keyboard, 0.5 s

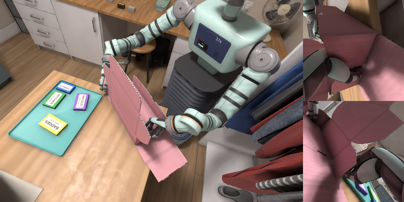R -135 564 460, -13 82 -56, -7 -57 -82, 1, tips 13 33 104, 18 46 105, 3 48 105. L 65 582 252, -47 78 -42, 60 -7 -79, 0, tips 12 -30 105, 17 -40 105, 3 -41 104. Base. Camera 1439, 11 80 59, 99 -14 0

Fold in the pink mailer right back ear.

R> d49 f11 s2 i1 q17 j3 z3 thumb 0 -5 2 index 0 5 2 middle 0 2 2
